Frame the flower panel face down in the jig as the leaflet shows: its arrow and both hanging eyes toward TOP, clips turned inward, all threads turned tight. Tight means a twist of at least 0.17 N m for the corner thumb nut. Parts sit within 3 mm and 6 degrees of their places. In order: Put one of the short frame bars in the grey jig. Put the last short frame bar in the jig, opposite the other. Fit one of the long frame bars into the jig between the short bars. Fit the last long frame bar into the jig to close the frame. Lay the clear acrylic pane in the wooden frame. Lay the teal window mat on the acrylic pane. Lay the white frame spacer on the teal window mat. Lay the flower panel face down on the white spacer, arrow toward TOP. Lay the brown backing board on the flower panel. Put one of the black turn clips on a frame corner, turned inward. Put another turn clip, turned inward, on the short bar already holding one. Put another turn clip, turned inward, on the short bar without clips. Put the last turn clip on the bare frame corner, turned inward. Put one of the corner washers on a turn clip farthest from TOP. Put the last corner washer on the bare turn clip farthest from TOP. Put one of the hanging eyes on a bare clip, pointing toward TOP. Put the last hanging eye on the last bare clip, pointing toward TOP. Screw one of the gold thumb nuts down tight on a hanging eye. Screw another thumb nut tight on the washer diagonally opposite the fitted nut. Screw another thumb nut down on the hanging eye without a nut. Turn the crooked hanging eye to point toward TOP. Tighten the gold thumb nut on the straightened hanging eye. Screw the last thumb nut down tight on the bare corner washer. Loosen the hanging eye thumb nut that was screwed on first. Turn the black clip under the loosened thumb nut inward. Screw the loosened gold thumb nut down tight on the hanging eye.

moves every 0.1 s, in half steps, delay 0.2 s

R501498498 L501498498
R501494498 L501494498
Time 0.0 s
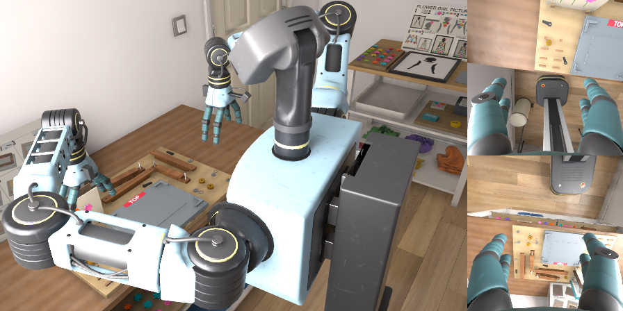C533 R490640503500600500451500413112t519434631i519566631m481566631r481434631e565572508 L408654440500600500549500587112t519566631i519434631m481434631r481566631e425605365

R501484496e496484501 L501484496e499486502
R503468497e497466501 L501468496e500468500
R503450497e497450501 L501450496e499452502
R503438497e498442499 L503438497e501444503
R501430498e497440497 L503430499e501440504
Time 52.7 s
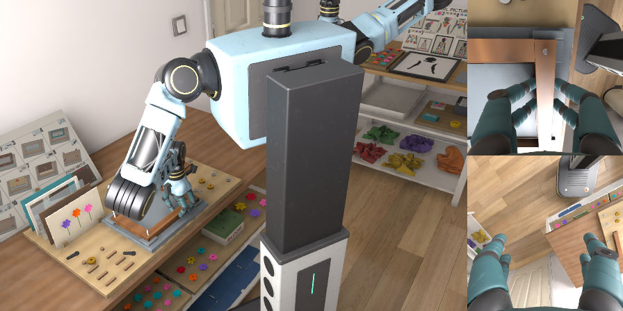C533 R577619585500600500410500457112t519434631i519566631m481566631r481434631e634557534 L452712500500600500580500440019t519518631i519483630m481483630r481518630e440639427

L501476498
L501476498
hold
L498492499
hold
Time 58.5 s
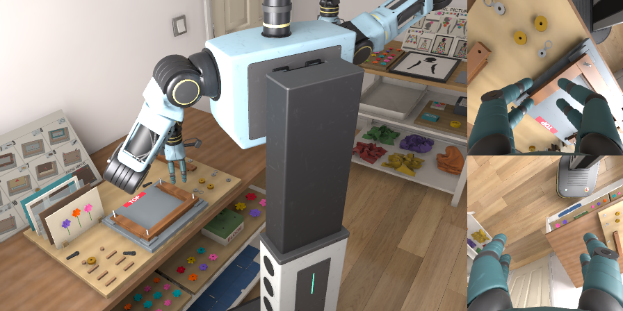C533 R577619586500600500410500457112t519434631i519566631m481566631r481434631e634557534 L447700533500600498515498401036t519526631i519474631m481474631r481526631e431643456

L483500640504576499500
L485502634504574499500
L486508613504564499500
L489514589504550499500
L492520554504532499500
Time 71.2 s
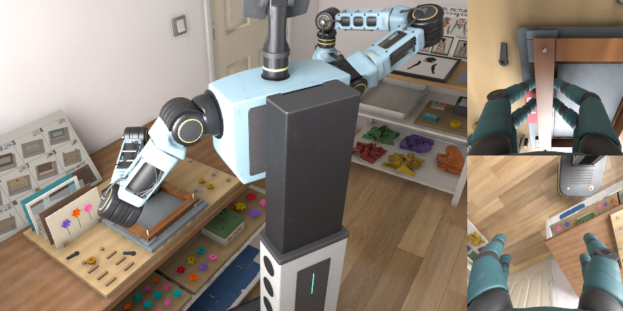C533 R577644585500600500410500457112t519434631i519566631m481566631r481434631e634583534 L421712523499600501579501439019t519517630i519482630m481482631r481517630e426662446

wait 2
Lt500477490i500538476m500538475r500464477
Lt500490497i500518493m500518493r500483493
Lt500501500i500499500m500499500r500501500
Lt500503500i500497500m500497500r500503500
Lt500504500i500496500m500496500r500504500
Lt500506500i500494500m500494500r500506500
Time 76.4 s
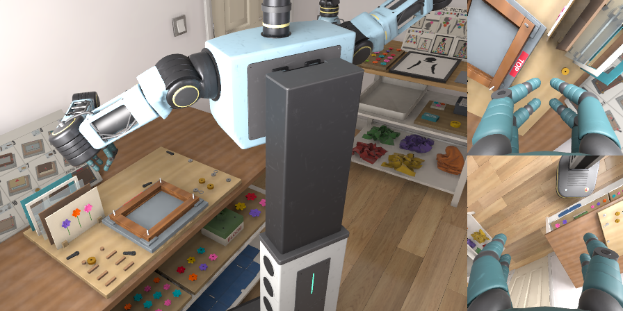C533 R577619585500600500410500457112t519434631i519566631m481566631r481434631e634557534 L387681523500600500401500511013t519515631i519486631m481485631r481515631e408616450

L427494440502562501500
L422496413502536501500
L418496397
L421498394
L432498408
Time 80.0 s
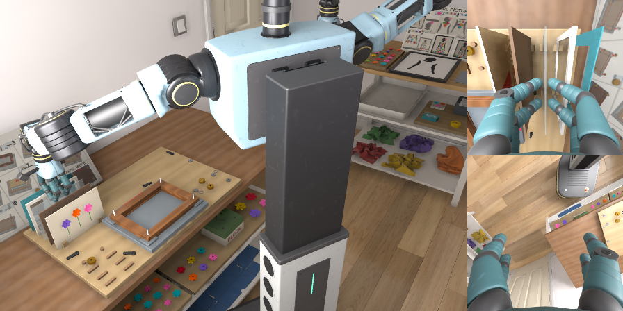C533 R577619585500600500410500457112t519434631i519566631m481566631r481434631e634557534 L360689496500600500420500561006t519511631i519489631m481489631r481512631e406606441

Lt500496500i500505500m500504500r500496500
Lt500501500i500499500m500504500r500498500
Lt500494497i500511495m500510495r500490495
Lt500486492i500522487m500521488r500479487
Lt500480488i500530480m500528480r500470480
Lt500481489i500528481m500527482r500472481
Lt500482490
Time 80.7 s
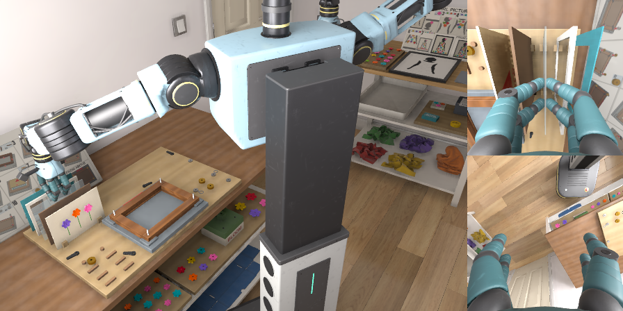C533 R577619585500600500410500457112t519434631i519566631m481566631r481434631e634557534 L360689496500600500420500561000t519506630i519494630m481494630r481507630e406606441

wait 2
L501490498
L503480499
L507462504
L514448515
L532444538
L549448561
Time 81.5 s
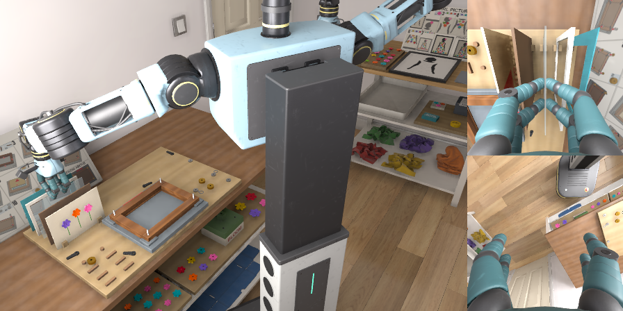C533 R577619585500600500410500457112t519434631i519566631m481566631r481434631e634557534 L360687496500600500420500561000t519506630i519494630m481495630r481506630e406605441

L570458588
L584468608
L593474619
R503500499 L596476616501500498500
L597482595496500492500
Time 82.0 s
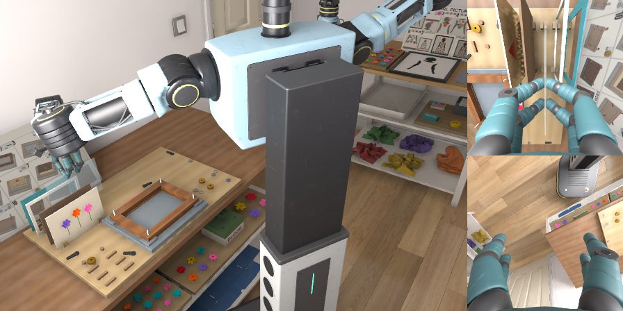C533 R577619585500600500410500457112t519434631i519566631m481566631r481434631e634557534 L371676510500600500420500561000t519506630i519494630m481495630r481506630e405606444

L601492565492500485500
L604506518484500472500
L610520473477502461500
L611530438470502450500
L611536419468502445500
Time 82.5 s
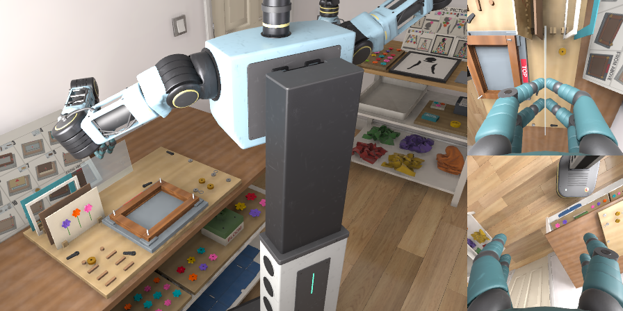C533 R577619586500600500410500457112t519434631i519566631m481566631r481434631e634557534 L392674529507600495421509560000t519506630i519494630m481495630r481506630e408616457

L608536416468502445500
L598534421470502450500
L576526437477502461500
L553518454484500472500
L528510473490500484500
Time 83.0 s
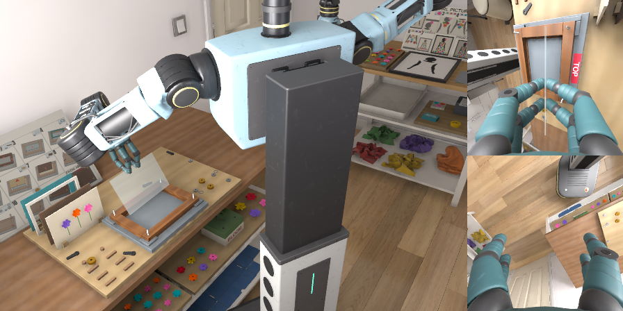C533 R577619585500600500410500457112t519434631i519566631m481566631r481434631e634557534 L417681514542587474432549555000t519506630i519494630m481495630r481506630e410620454

hold
hold
hold
hold
hold
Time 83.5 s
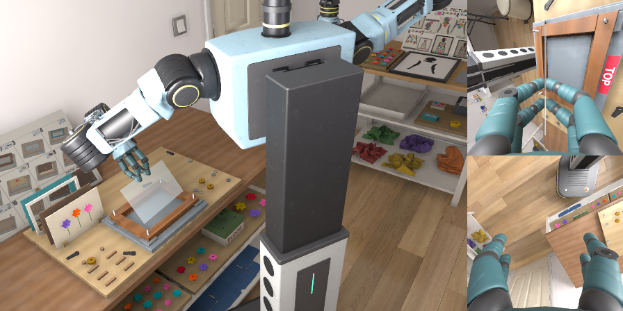C533 R577619585500600500410500457112t519434631i519566631m481566631r481434631e634557534 L424683508552579468440561551000t519506630i519494630m481495630r481506630e412622453

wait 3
L501506498t500486492i500524485m500523485r500476485
L501512498t500488494i500521488m500521487r500478487
L499520496t500489495i500519489m500519489r500480489
L499524496t500490495i500518490m500517490r500482490
L496520492t500490496i500517491m500516491r500483491
L494514492t500491496i500516492r500484491
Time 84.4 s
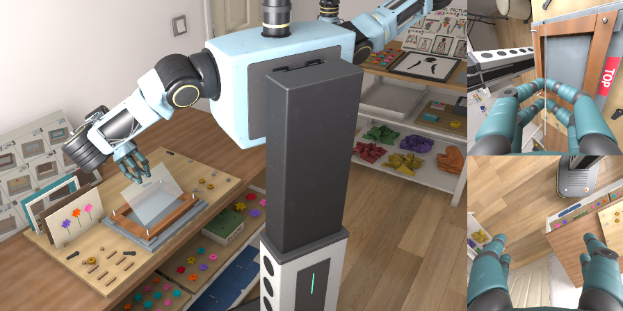C533 R577619585500600500410500457112t519434631i519566631m481566631r481434631e634557534 L423685508552579468440561551000t519506630i519494630m481494630r481506630e412623453

L492514493497500501500i500515492m500515492r500484492
L491516497r500485492
L492524504495500503500t500491496
L495530509492500504500
L497536509492500504500i500514493m500514493
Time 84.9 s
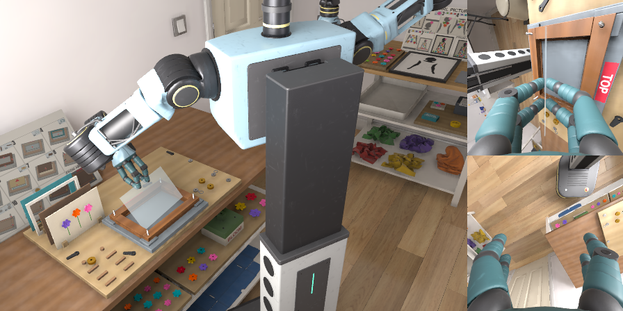C533 R577619585500600500410500457112t519434631i519566631m481566631r481434631e634557534 L422689507552578467440562550000t519507630i519494630m481494630r481507630e413624454

L497538509492502504500
L496540507496502505500
L496542505
L496544505501500504500
L498544506503500505500
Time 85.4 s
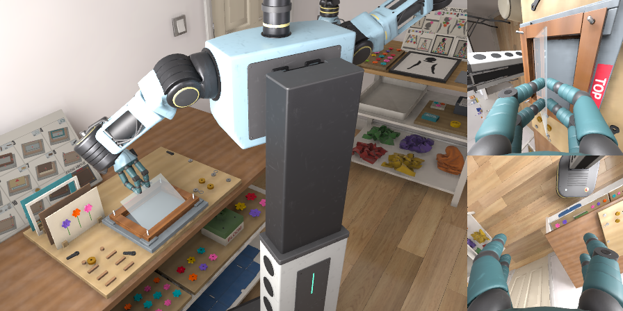C533 R577619585500600500410500457112t519434631i519566631m481566631r481434631e634557534 L421697510551578462438563547000t519507630i519494630m481494630r481507630e415628461

L498540506504500506500
L499532504504500506500t500490496i500513494m500512494
L499522502504500506500
L500514500504500506500
Li500511495m500511495
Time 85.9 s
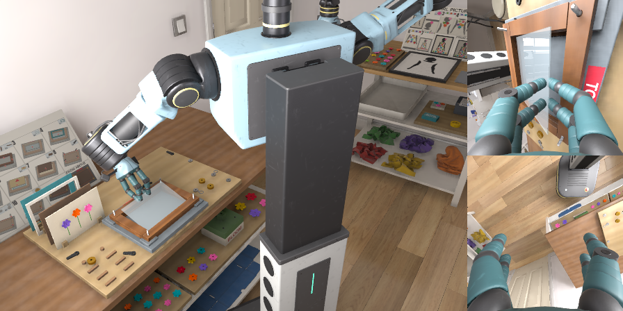C533 R577619585500600500410500457112t519434631i519566631m481566631r481434631e634557534 L420706511549579463437561548000t519509631i519495630m481495629r481509631e418631466

hold
hold
L501498498500500500500
hold
hold
hold
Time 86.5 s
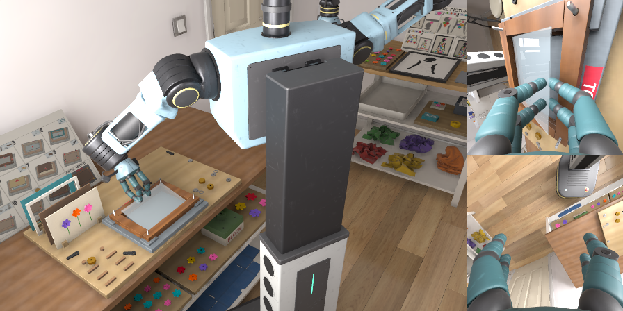C533 R577619585500600500410500457112t519434631i519566631m481566631r481434631e634557534 L420707512548580464436560548000t519509632i519494630m481495629r481510632e418631466

L501498498500500500500
Lt500488494i500510496m500510496r500481490
L501500498
hold
Lr500482490
L501502498503500503500t500494497i500505498m500505498r500491496
L503502497504500506500t500501500i500499500m500499500r500501500
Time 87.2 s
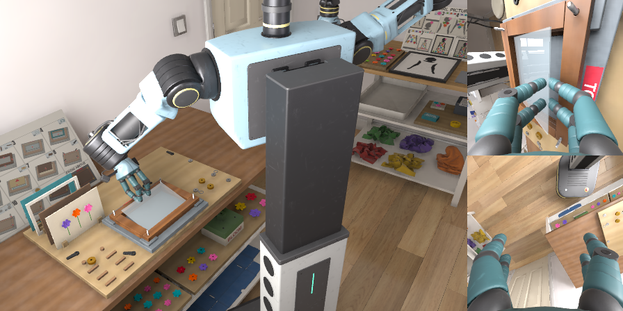C533 R577619585500600500410500457112t519434631i519566631m481566631r481434631e634557534 L420706512549579463437561548000t519509632i519494630m481495630r481509632e418631467

L503502497506500506500t500502500i500497500m500497500r500502500
L503498497t500504499i500495500m500495500r500504499
L501496498505498504500t500505499i500492501m500492501r500504499
L500494500504498506500i500491501m500491501r500504499
L495494503504500506500t500502500i500495501m500495501r500502499
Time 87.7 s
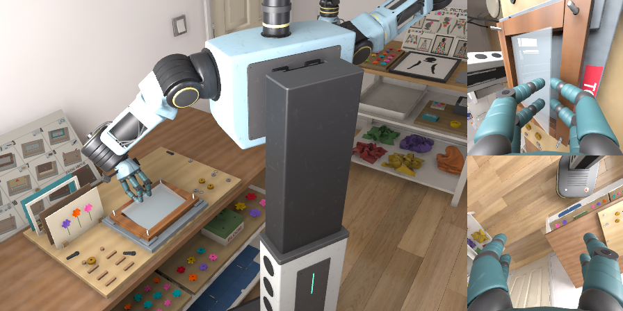C533 R577619585500600500410500457112t519434631i519566631m481566631r481434631e634557534 L420707511546582465435558549006t519513631i519491630m481491629r481513632e418631465

L492494504504500508500t500499500m500498501
L490496505504500506500t500499500r500499500
L492496506504500506500t500497499i500504499m500504499r500495499
Lt500499500i500500501m500500501r500499500
L497498501i500499500m500499500
